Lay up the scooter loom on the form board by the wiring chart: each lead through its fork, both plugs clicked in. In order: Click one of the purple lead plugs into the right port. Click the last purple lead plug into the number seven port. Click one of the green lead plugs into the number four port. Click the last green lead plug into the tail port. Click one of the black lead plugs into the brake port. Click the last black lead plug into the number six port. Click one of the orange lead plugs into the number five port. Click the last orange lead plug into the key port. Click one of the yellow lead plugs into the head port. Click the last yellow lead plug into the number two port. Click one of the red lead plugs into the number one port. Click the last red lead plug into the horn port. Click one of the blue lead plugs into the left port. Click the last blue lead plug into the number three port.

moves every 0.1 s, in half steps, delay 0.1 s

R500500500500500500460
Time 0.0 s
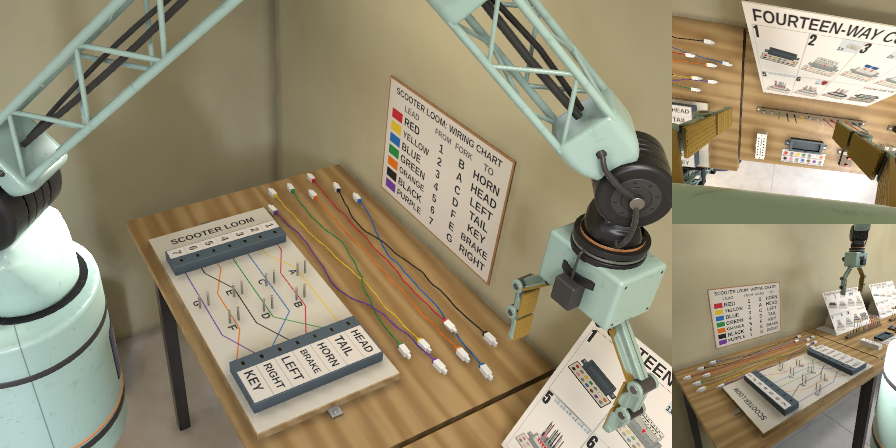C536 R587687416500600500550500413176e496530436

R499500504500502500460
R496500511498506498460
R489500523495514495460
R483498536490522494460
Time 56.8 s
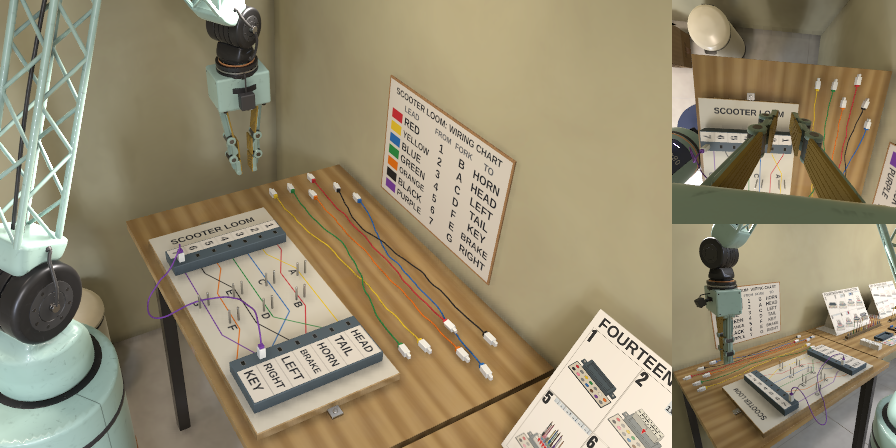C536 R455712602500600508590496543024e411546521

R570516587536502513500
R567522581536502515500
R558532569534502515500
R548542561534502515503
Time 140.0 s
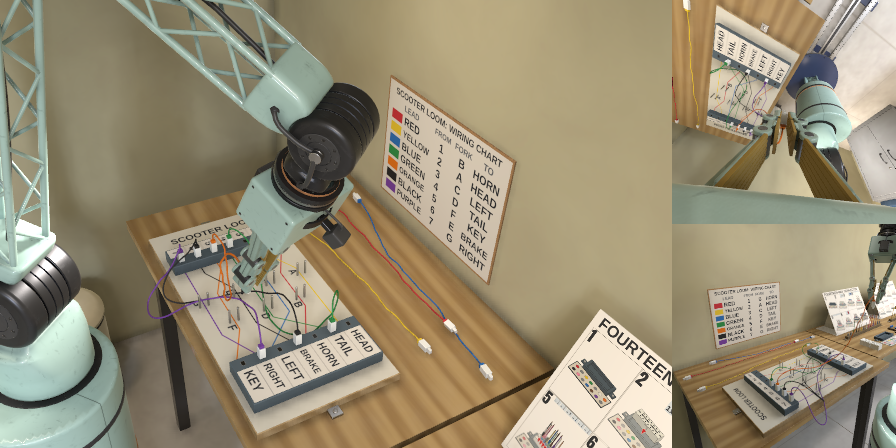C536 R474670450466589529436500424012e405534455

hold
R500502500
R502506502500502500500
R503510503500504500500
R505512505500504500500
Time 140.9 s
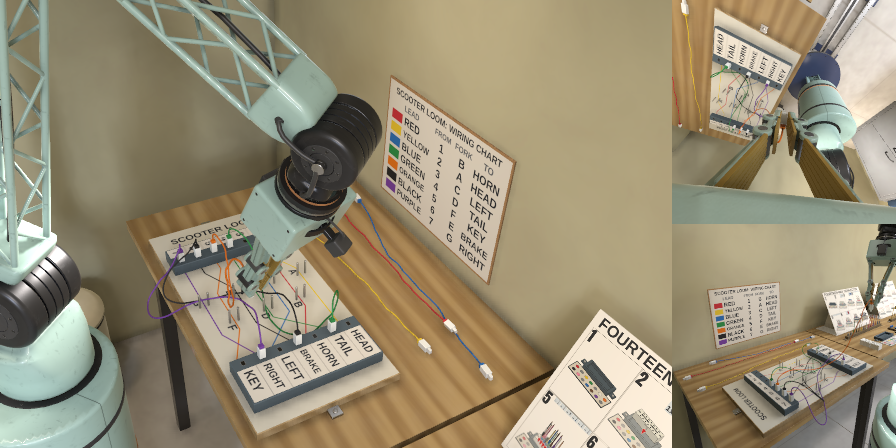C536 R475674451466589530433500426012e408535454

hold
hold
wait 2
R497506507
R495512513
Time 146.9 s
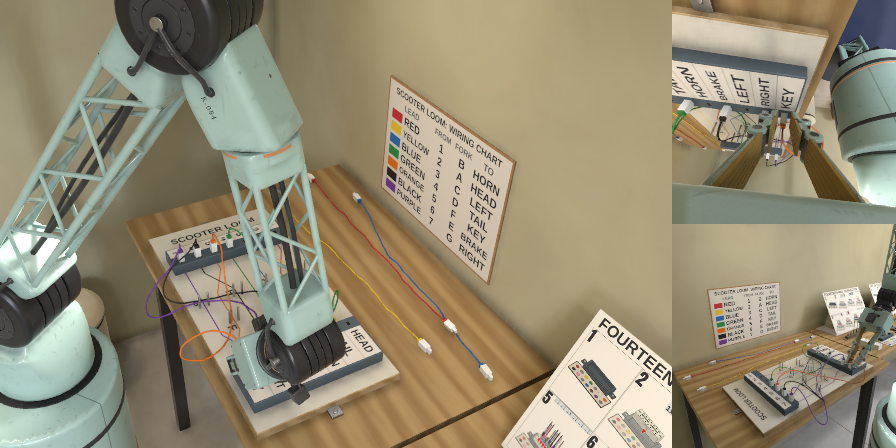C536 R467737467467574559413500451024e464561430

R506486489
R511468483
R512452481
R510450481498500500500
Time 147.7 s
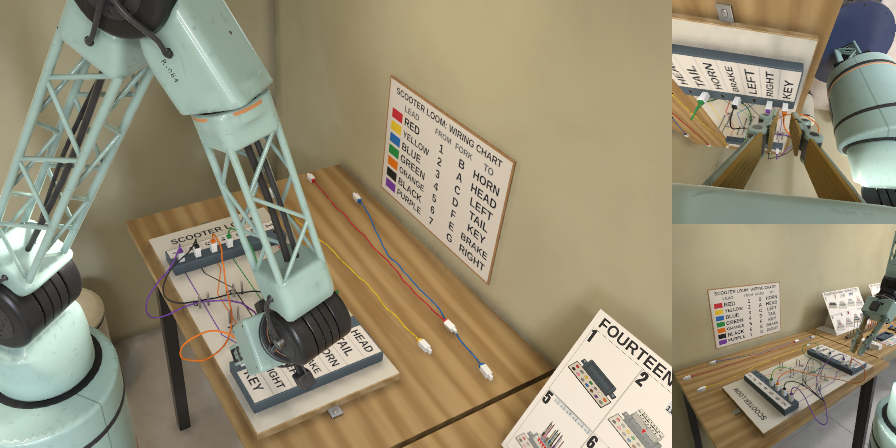C536 R470725463469577556413501451024e450552434

R521440510478498484500
R533442517474500483500
R555458527471500482500
R575478535471500482500
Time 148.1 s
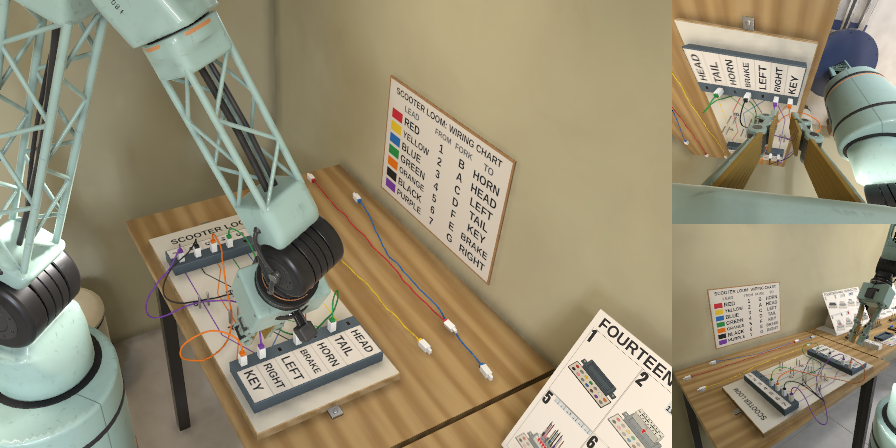C536 R474713465477588542413501450024e429541448

R586496538471498482500
R593504541473500481500
R596508544475500479500
R598510544475500479500
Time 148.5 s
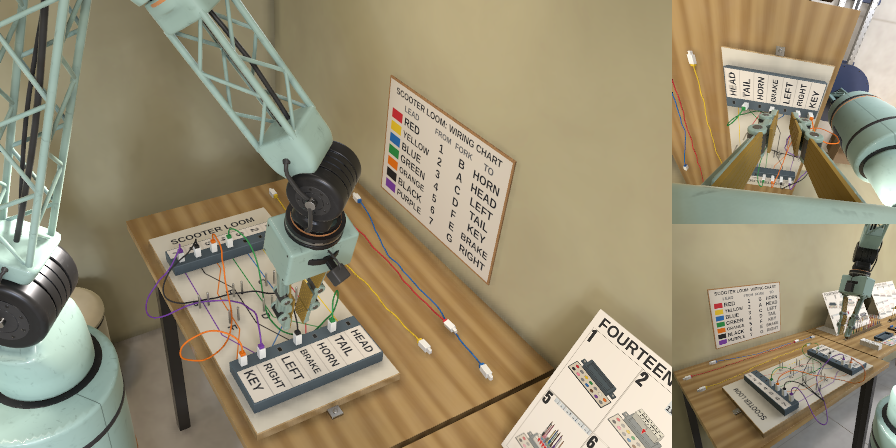C536 R491710473488597521414500449024e424539460

R603512547472500477500
R604512547471500478500
R603510547471498478500
R605512549470498476500
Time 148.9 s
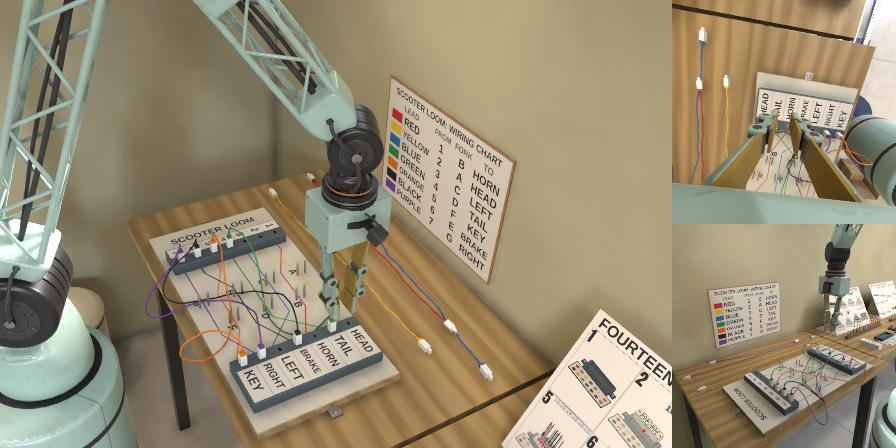C536 R512712482500600500414500448024e432541471

R603514547470498476500
R603518547470498476500
R593530541468498476500
R581544535466498475503
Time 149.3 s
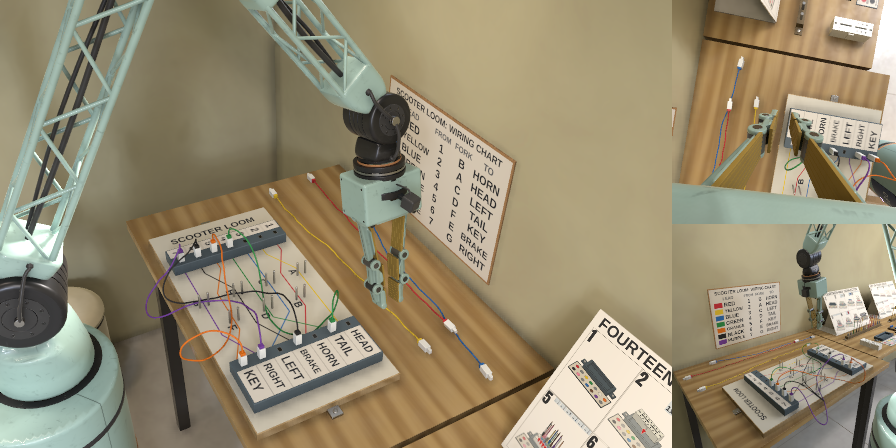C536 R533714492514597478415500447024e444548485

R568560528466498475500
R551572519466498475500
R534574513469498478500
R518570508475496481500
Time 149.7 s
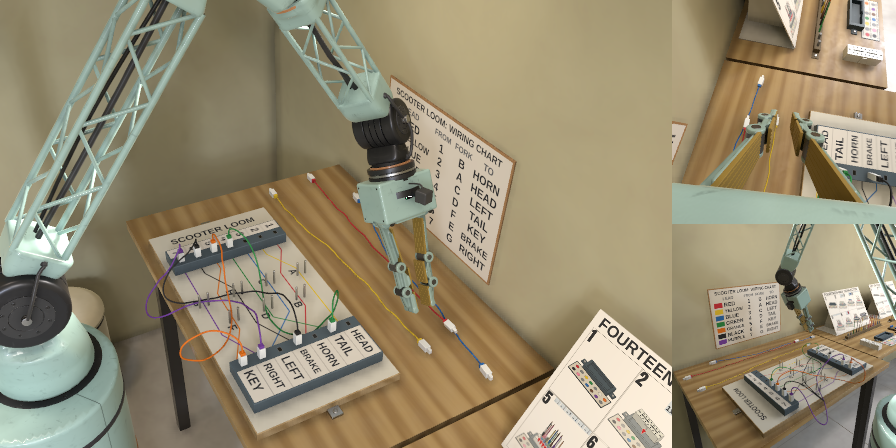C536 R548725498527586457415499447027e460560503

R506552501482496485500
R501536496488498490500
R499520496
hold
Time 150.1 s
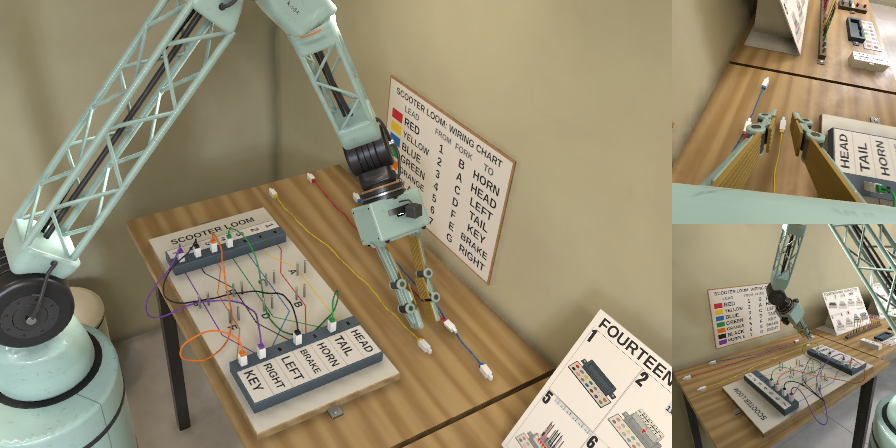C536 R551736500535576446416500446027e469570516

hold
hold
hold
hold
hold
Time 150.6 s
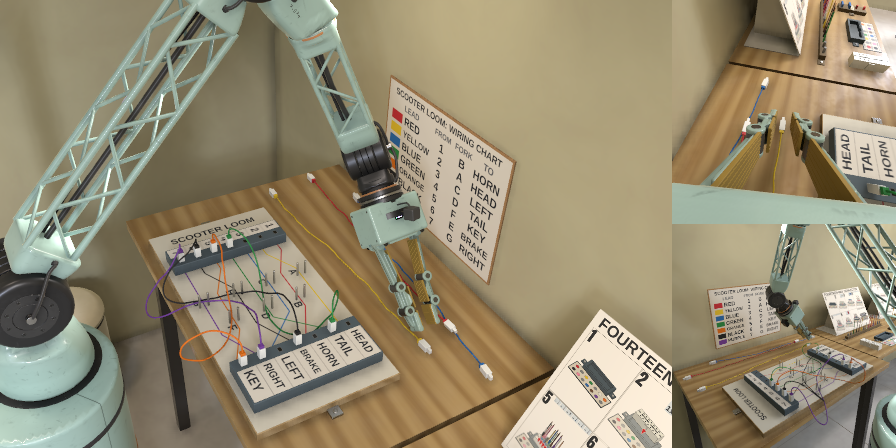C536 R550737499536576445416500446027e469571516

R498502498
hold
R500500498
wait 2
R500506500498500498500
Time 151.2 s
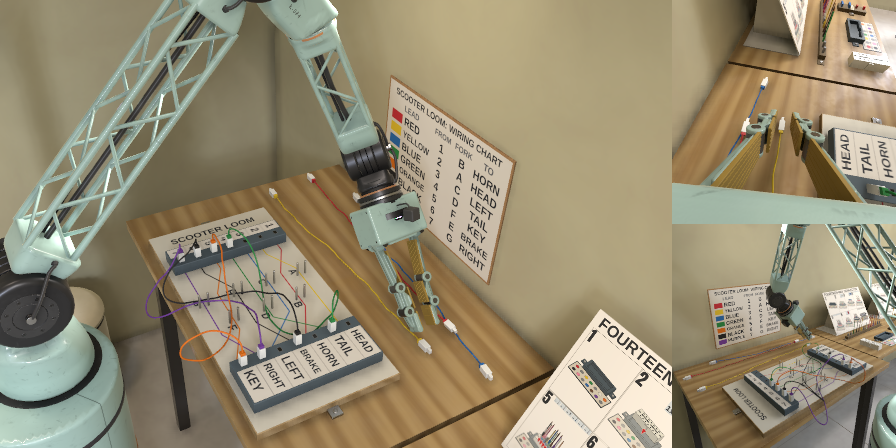C536 R550738499536576445416500446027e469571516

R500514500493502495500
R502524502488502492500
R502528502484502491500
R502530502486502493500
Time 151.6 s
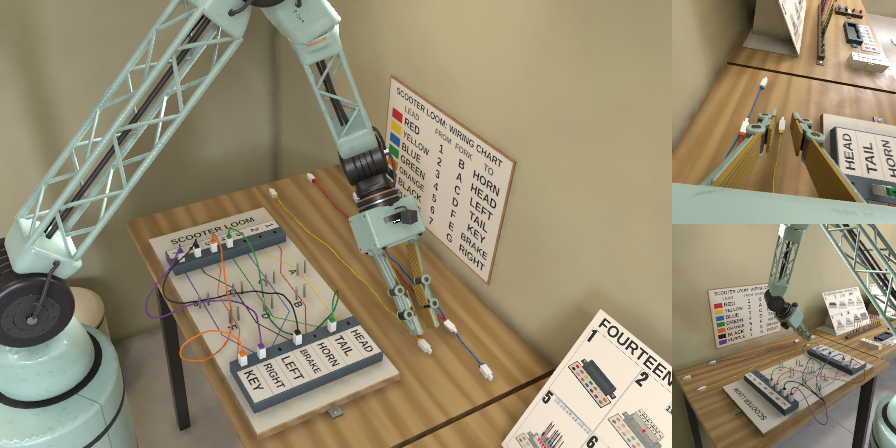C536 R550740499537572442416500447027e472575520

R502530500
R500526498
R500522500
R500516502
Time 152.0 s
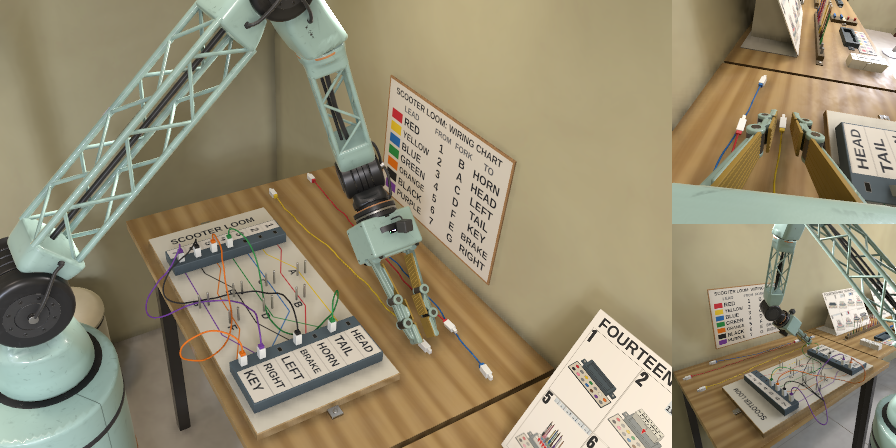C536 R551746499539567437415500448027e477582526

R500508500
hold
hold
hold
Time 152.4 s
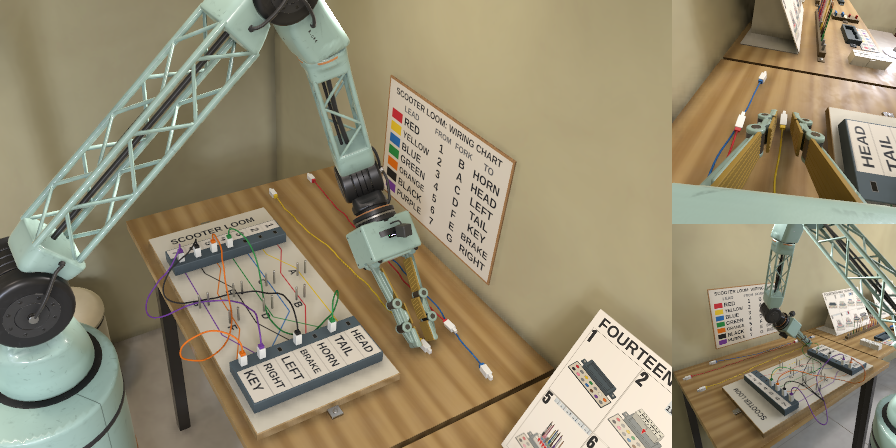C536 R551749499539567437415500447027e478583527

R500500500500500498473
hold
hold
hold
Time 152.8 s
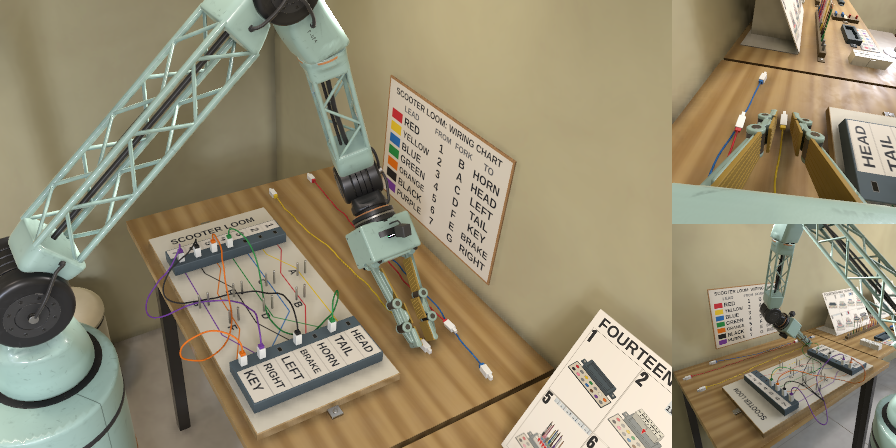C536 R551749499539567437415500447022e478584527

hold
hold
R500498500500500502500
R498492502505500503500
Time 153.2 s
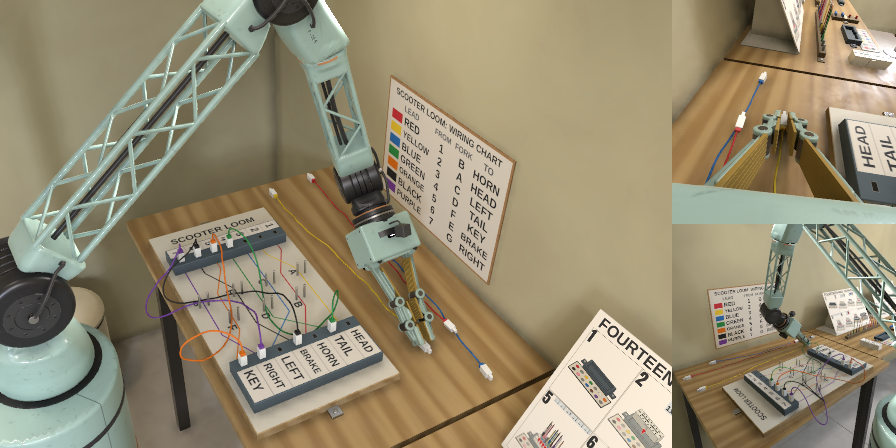C536 R551749499539567437415500447012e478584527

R497484503511500506500
R495474505519500510500
R493468506526500517500
R491460506533500519500
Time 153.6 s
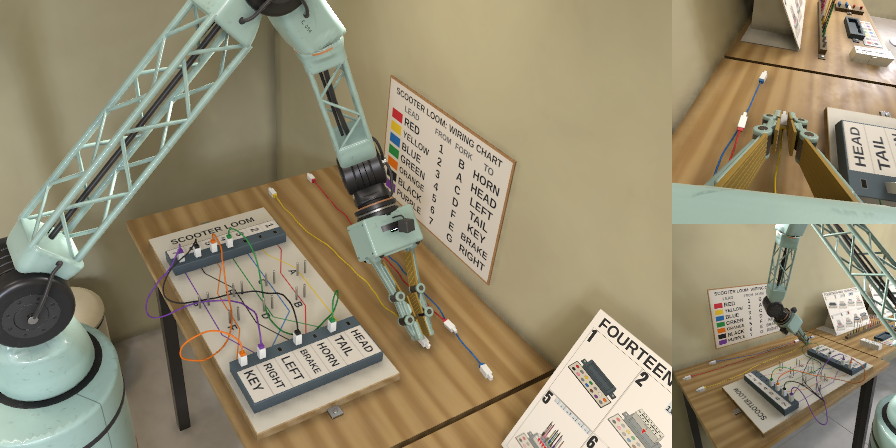C536 R550745500536574443415500447012e475578522

R489456506535500521500
R487454505535502521500
R485454505535502521500
R484454503537502520500
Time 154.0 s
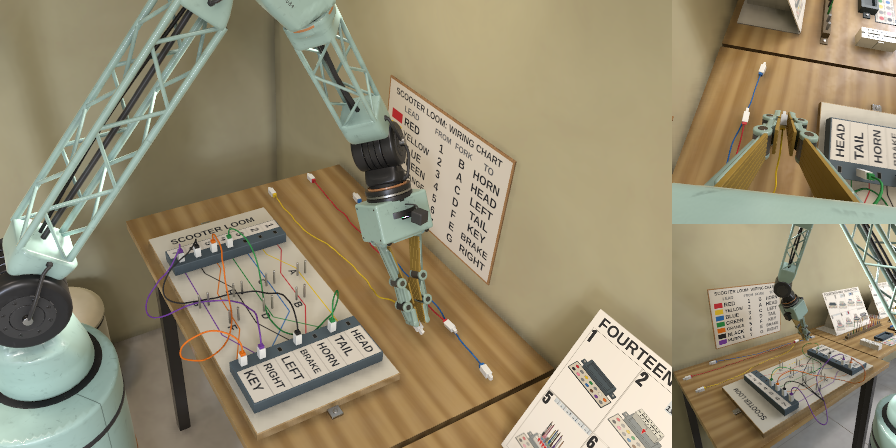C536 R547736501525589461415501448012e466565507

R482456502537500520500
R482460500535500521500
R479462498536502523500
R477466497536502523500
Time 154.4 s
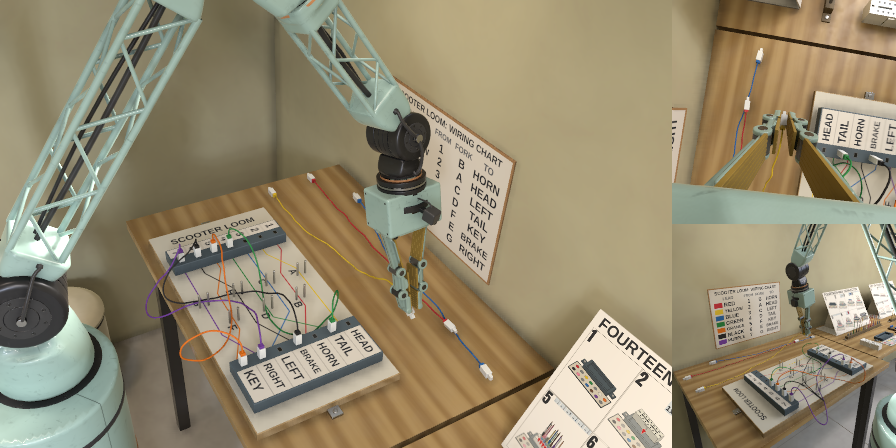C536 R543727502512598484415502448012e459557492

R476470495538500522500
R474474493535500521500
R474478491536500523500
R474482491536502523500
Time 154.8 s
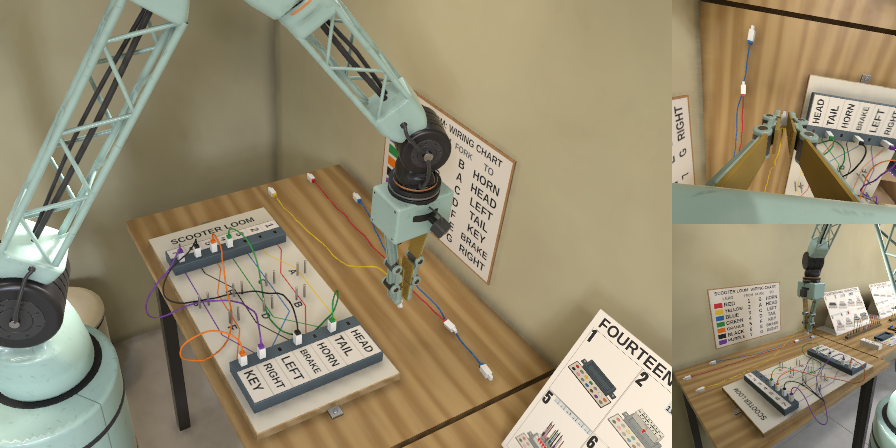C536 R537720500498600507414502449012e456553480

R473486488536502523500
R468492485536500523500
R467498483536500523500
R467502481536500523500
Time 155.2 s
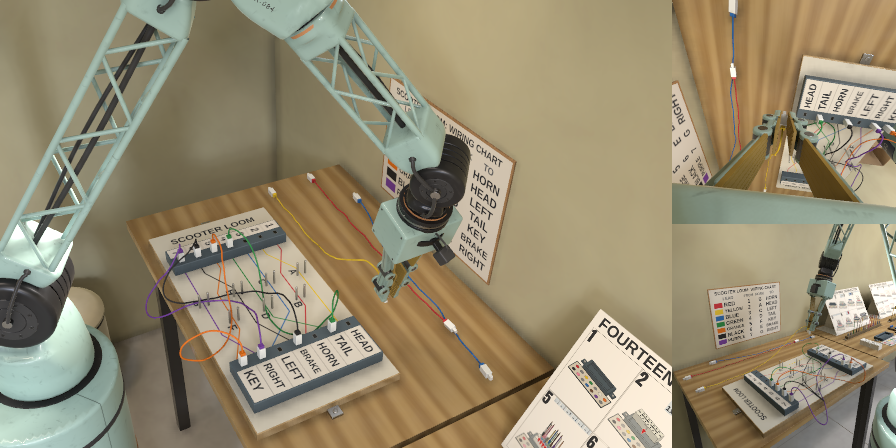C536 R531718498484594531414502450012e460555469

R467506481534500523500
R471510482531500522500
R479512486529500518500
R486512491524500515500
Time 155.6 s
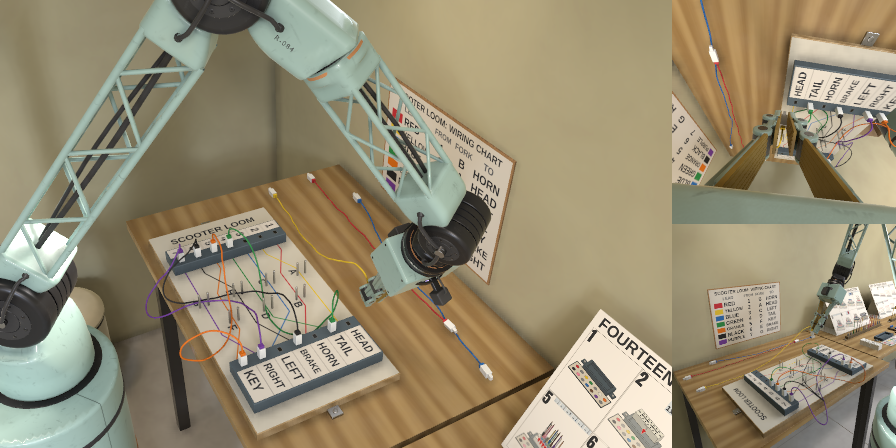C536 R525719494472582551413501450012e469560458

R486516493517500511500
R480534492
R474550495
R476556503
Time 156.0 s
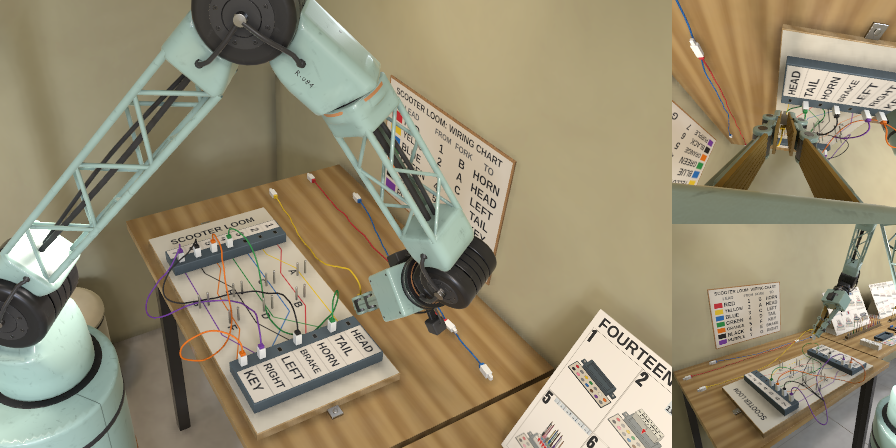C536 R521724492467574559413500451012e478567452

R480546513
R487528517
R489510515
R495502505498500500500
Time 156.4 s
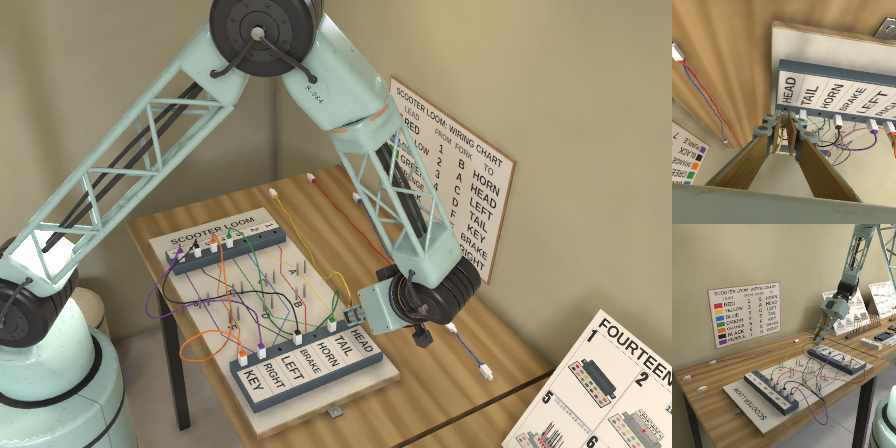C536 R517733495467574558413500450012e482571452

hold
hold
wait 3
R500500502
hold
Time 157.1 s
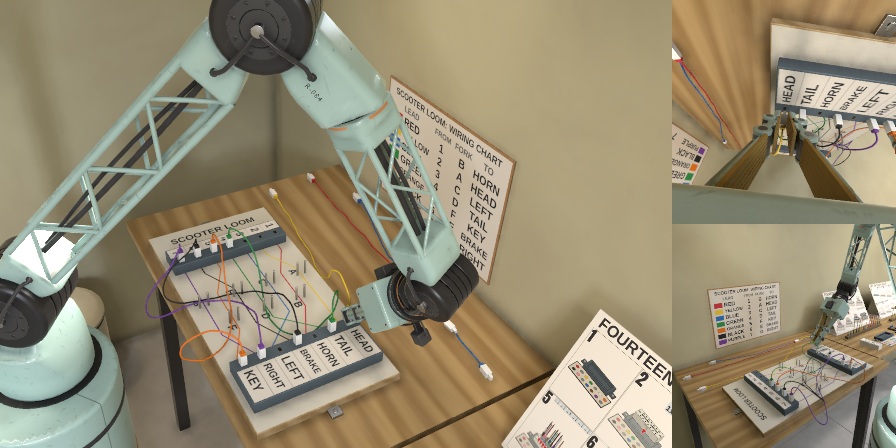C536 R517733495467574558413500450012e482570453

R500498502
hold
hold
R500508500502500500500
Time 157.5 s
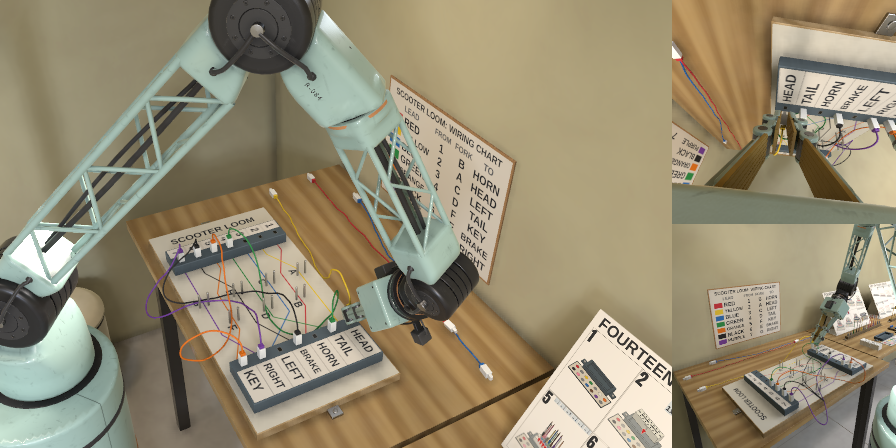C536 R517732496467574558413500450012e482570453

R500516498
R500518498
R498516500
R500514500
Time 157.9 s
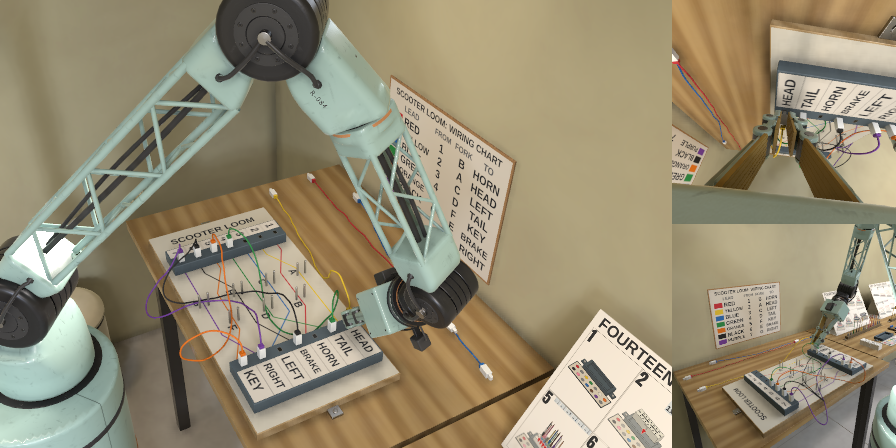C536 R517735495466574559413500450012e484572452

R500516500
R500518500
R500518500
hold
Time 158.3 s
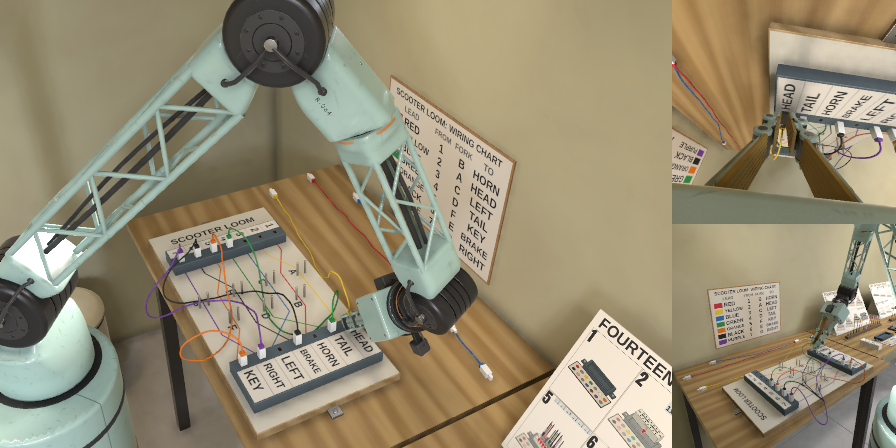C536 R517738495466573559413500450012e486574452

hold
R500512500
R500514500
hold
hold
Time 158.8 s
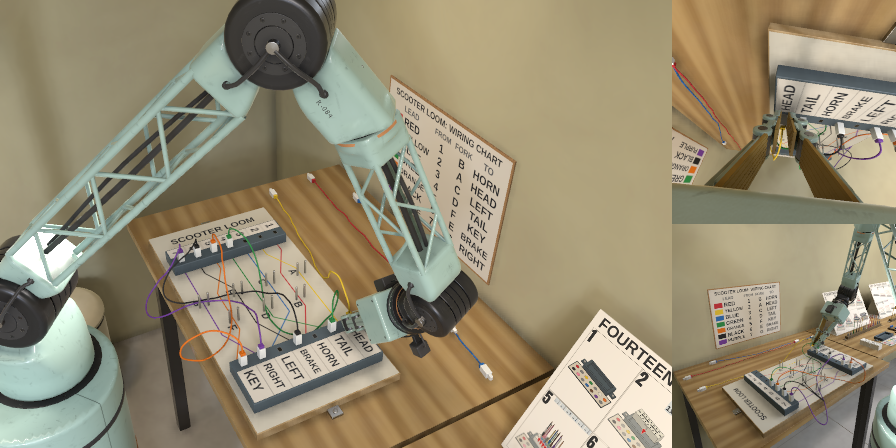C536 R517738495466572560413500450012e486574451

R498508502
R498504502
R500500502
R500498500
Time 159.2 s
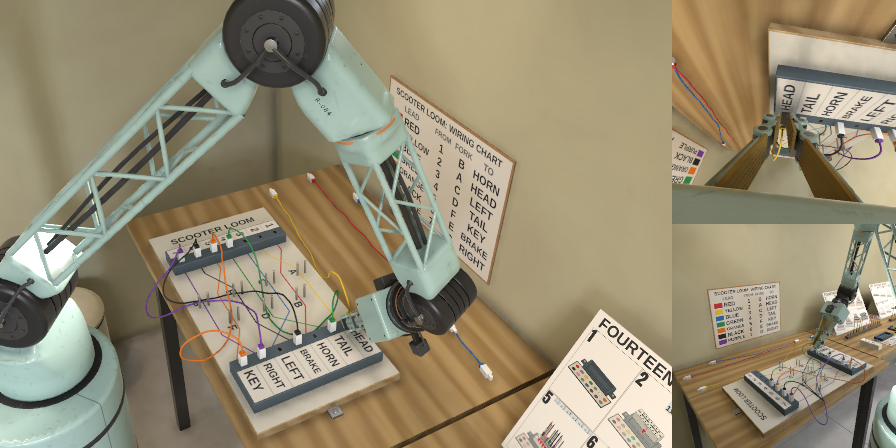C536 R517738495467574559413500451012e486574452

hold
hold
R500498500500500500512
hold
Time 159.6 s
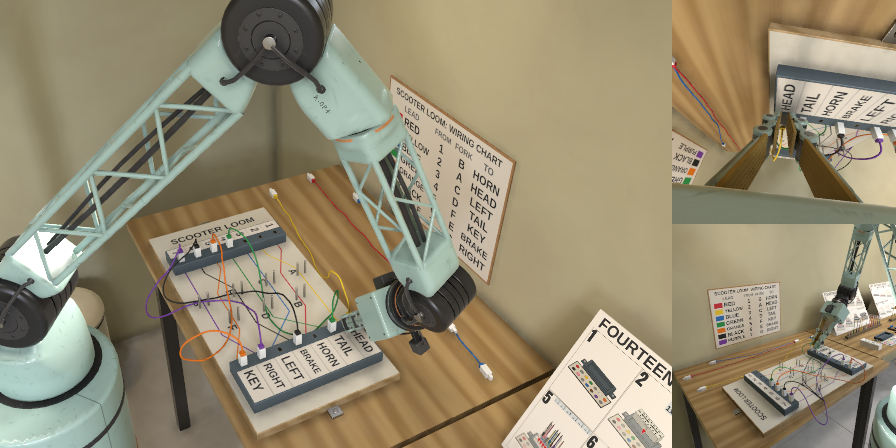C536 R517738496467574559413500450012e485573452

hold
hold
R502496498
R506486490
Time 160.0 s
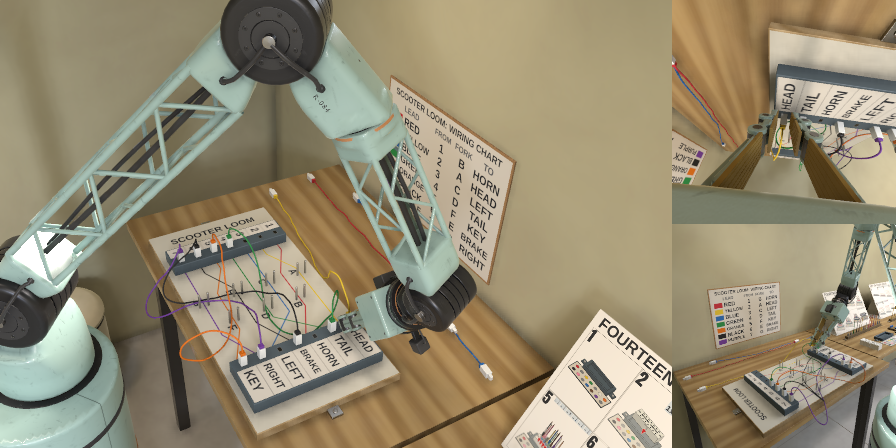C536 R517737496467574559413500450024e485573452

R510470481
R513452477
R510448481502496498500
R506458490505490493500
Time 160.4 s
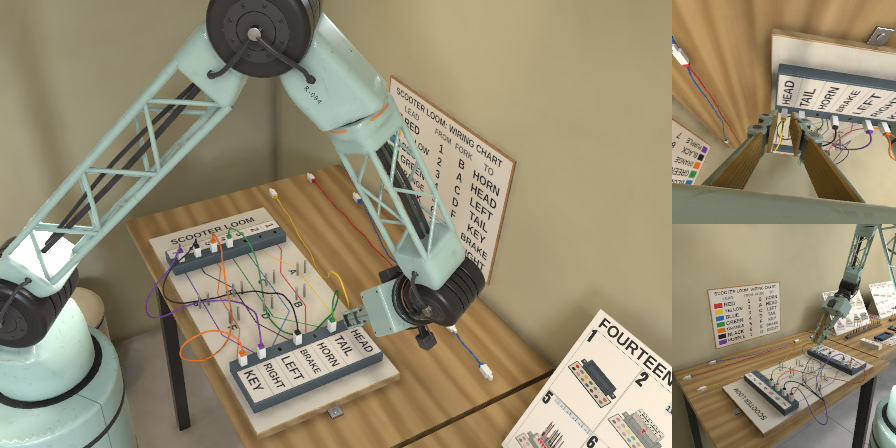C536 R519730492467574558413501450024e482570451

R500458500509480486500
R497442507514474479500
R491430523517466474500
R483430545519458467500
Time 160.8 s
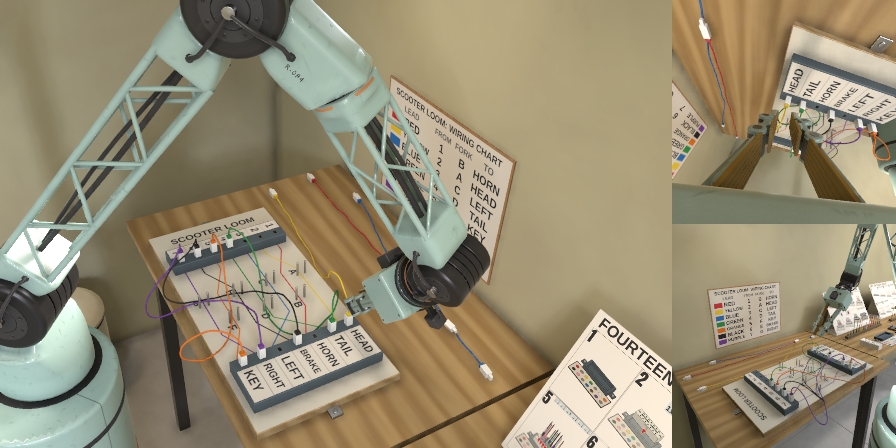C536 R519719492468574559423515439024e475565451

R475450571521454465500
R464472590519454465500
R463494600519458467500
R460502605520460469500
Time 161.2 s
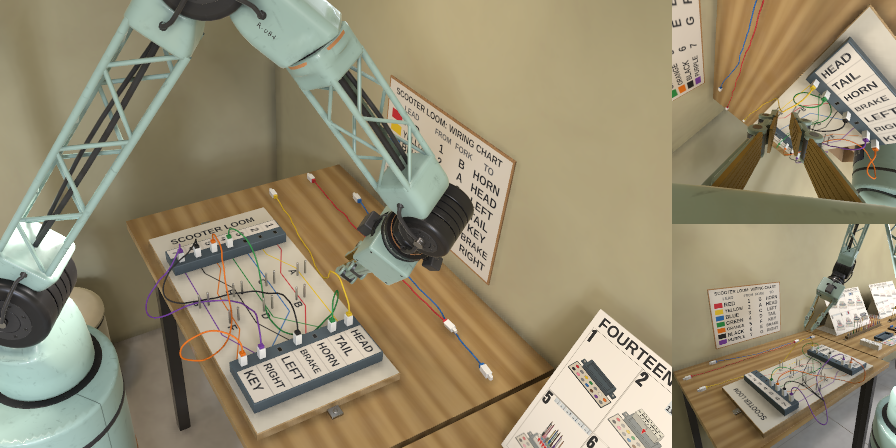C536 R513710507468575558453540421024e464557459

R459504603520462471500
R462506605520462471500
R461504603520462469500
R461504603520462469500
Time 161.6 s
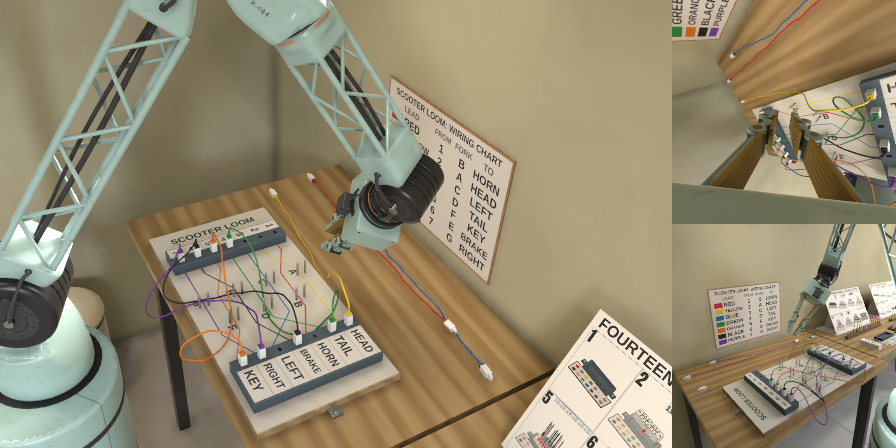C536 R505711529467575558489557419024e460555471

R461504603520464469500
R463506602520464469500
R461506603520464469500
R461506603520462469500
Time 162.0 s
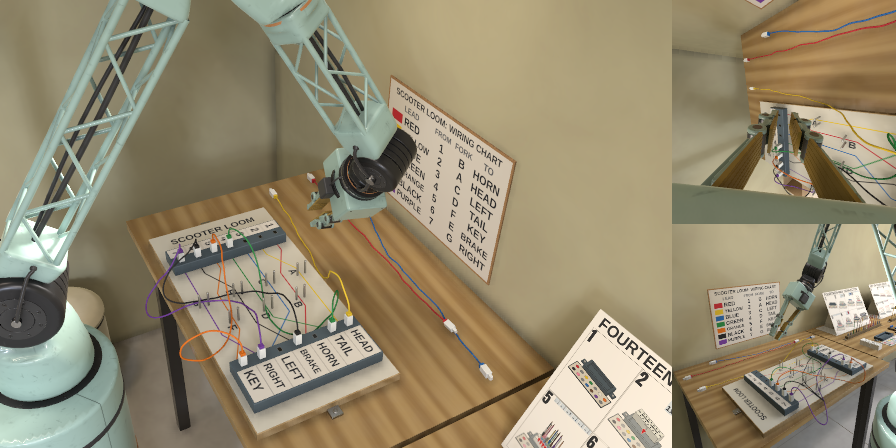C536 R497712551468575557525565429024e456554483

R461506603520462469500
R461506603520464469500
R460506605520464469500
R461506603520464469500
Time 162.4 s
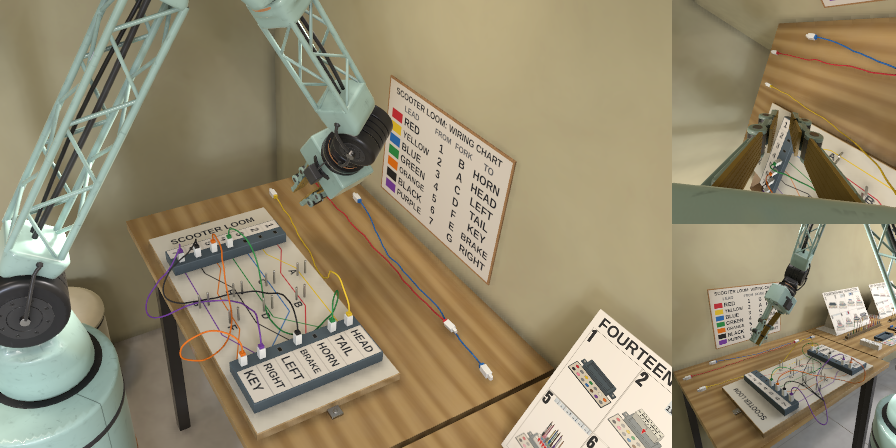C536 R488713573468575557558563449024e452554495

R461506603520462469500
R461506603520462469500
R461506603520464469500
R462506605520462469500
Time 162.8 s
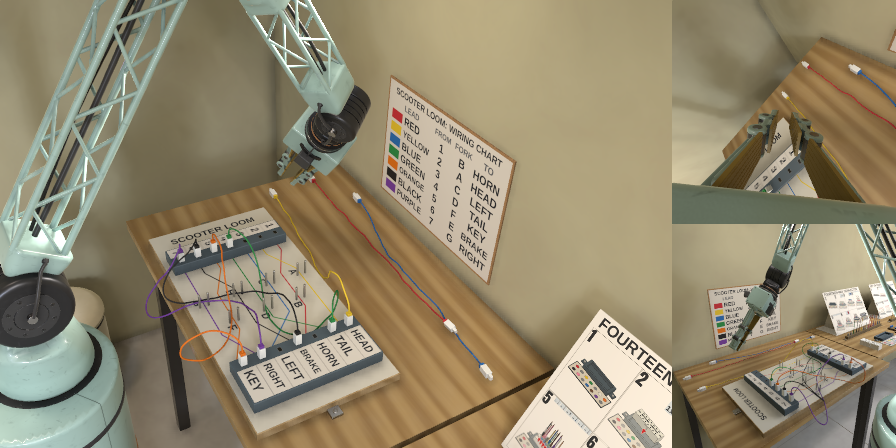C536 R480714595468576557582552477024e448555507

R463514602521460467500
R464530598522456462500
R469550585522454462503
R476568567522454462500
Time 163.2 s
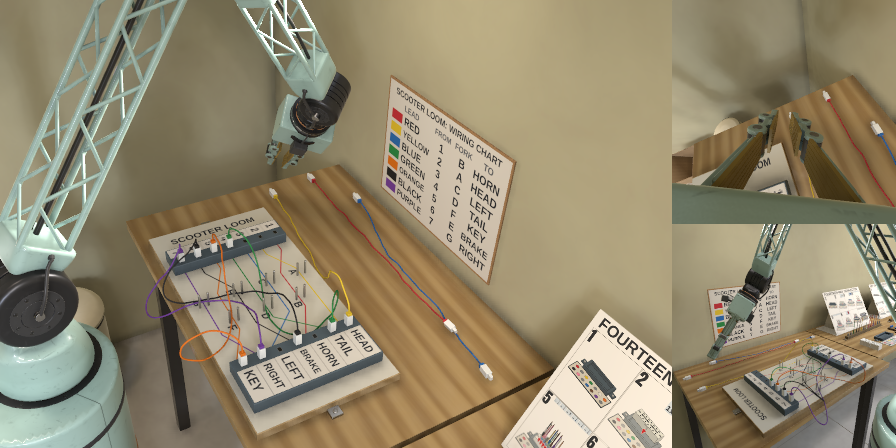C536 R472718616469576557595530512024e445558520

R486578546521460467500
R491572524518468471500
R498558509512478479500
R498542502507486486500
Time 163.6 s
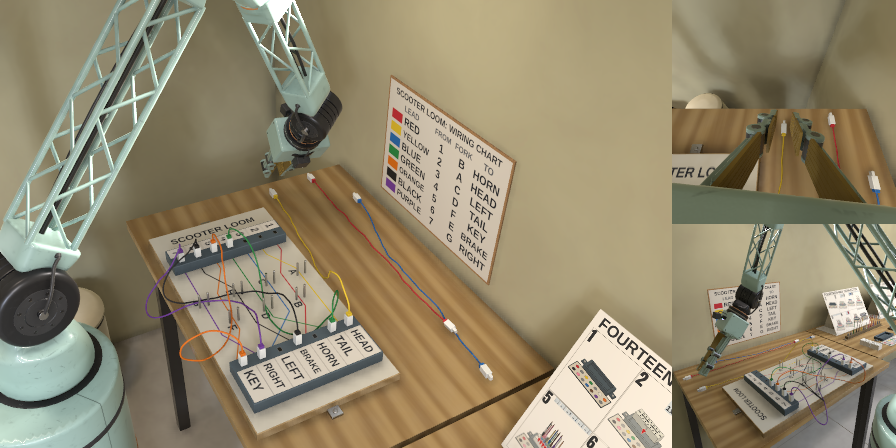C536 R469733624469576558591505542027e450567533

R500526500505494493500
hold
hold
hold
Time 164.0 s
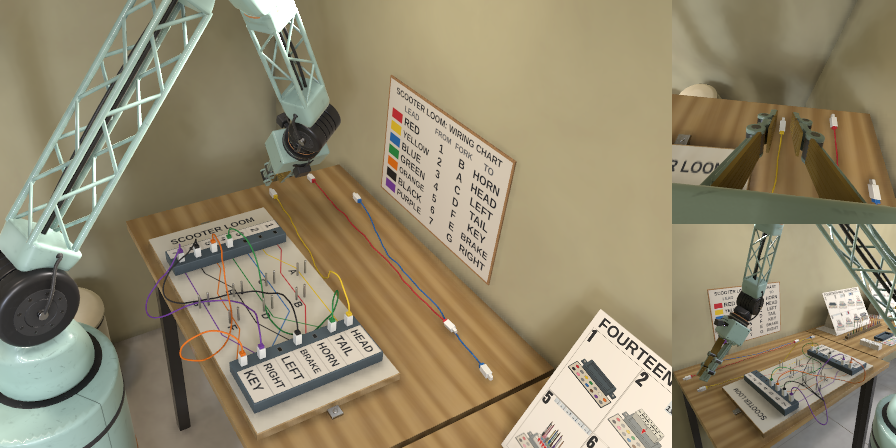C536 R469737624470575558589500546027e453570536

hold
R500508500504500501500
R500518502507500505500
R502528502512502508500
R500532500516502509500
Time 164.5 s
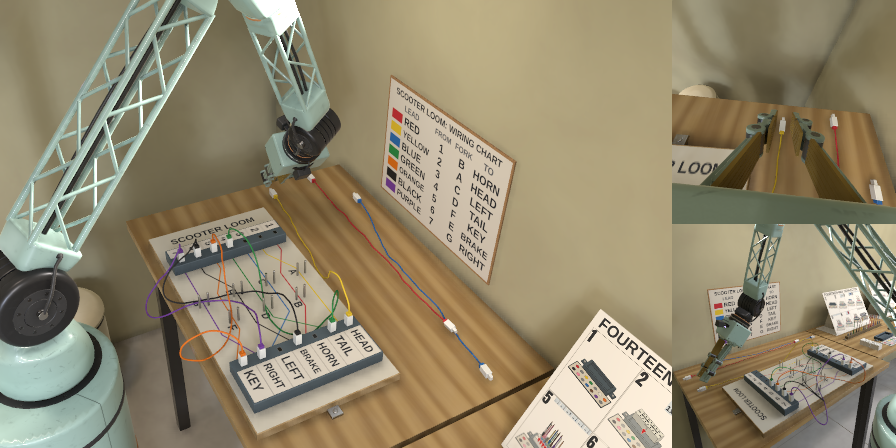C536 R469739624469574560589500546027e455572536

R502532498513502505500
R502530500507500503500
R500524500502500502500
R502522500
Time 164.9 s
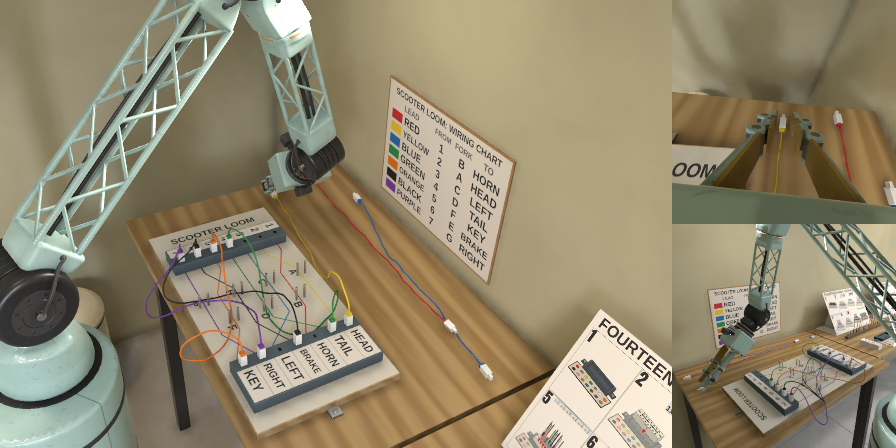C536 R469745624467567566589500545027e463579539

R500512500
R500506500
hold
hold
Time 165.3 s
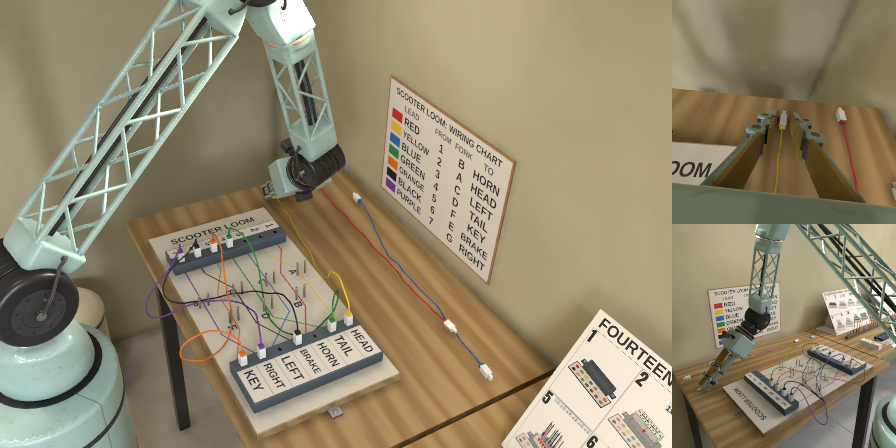C536 R469749625467567566589500545027e465582540

hold
R500500500500500500473
hold
hold
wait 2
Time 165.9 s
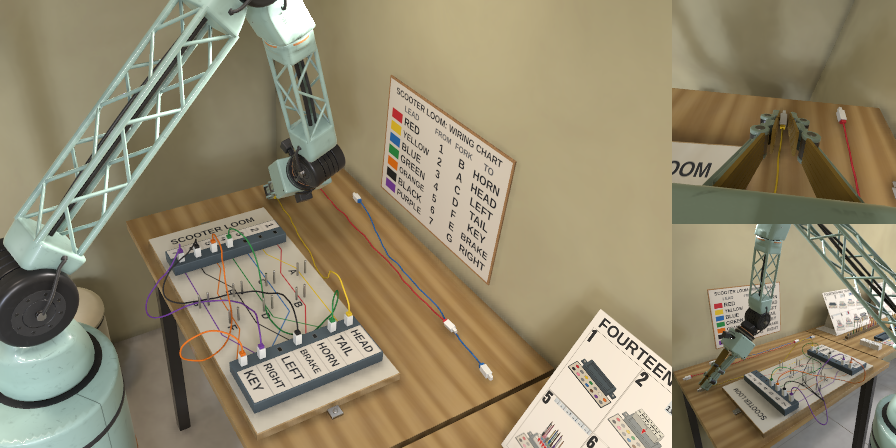C536 R469749624467567566589500545013e465582540

hold
R500494500498500500500
R500482500494500499500
R500464498487500497500
